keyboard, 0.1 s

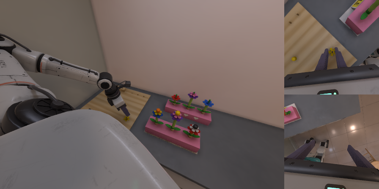R 385 211 -91, 0 100 0, 63 0 -78, 128. L -95 479 404, 25 96 13, 47 0 -88, 25. Base. Head 51 40. Camera 550, 0 64 77, 100 0 0

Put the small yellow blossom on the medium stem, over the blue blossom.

L> a1 f1
